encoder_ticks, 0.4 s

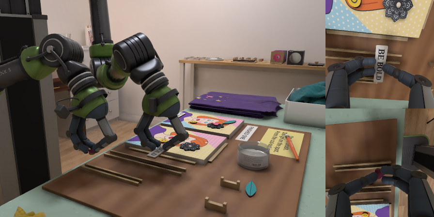R joints -23 -22 133 -15 -73 -159, 360 -132 835, 0 0 -100, -100 -2 0, 5, tips 0 -12 128, 12 10 130, -12 10 130. L joints -38 9 102 -24 -79 -144, 490 -41 834, 0 0 -100, 100 1 0, 12, tips 0 14 128, 12 -16 130, -12 -16 130. Torso joints 594. Base. Camera 807 -587 1101, -48 84 -25, 87 50 0
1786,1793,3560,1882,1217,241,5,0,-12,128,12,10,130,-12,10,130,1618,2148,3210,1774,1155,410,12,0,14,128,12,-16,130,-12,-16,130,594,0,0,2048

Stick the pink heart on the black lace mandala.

1785,1793,3558,1882,1218,243,0,0,-5,123,12,4,126,-12,4,127,1622,2129,3236,1776,1151,404,0,0,6,124,12,-10,128,-12,-10,128,594,0,0,2048
